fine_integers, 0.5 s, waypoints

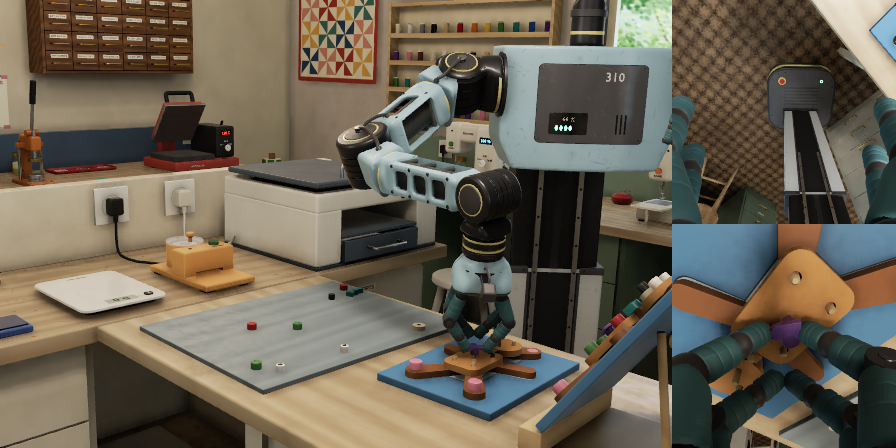R 479 -240 57, -17 0 -99, -1 -100 0, 15, tips 18 -15 131, 19 17 131, -19 7 128, -19 -7 128. L 396 113 349, 0 0 -100, 0 -100 0, 112, tips 19 66 131, 19 -66 131, -19 -66 131, -19 66 131. Base. Camera 1587 -415 455, -98 -3 -21, -3 100 2
47868,-24049,5733,-31289,209,2719,1549,1822,-1514,13100,1857,1655,13076,-1857,745,12799,-1857,-726,12806,39611,11267,34884,31413,22,-22,11170,1857,6612,13103,1857,-6615,13100,-1857,-6615,13100,-1857,6616,13100,0,0,0

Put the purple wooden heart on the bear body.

47888,-24048,5363,-31289,209,2704,70,1823,-855,12894,1857,578,12708,-1857,694,12738,-1857,-620,12774,39612,11265,34882,31413,21,-24,11170,1857,6612,13103,1857,-6615,13100,-1857,-6615,13100,-1857,6616,13100,2,-1,1
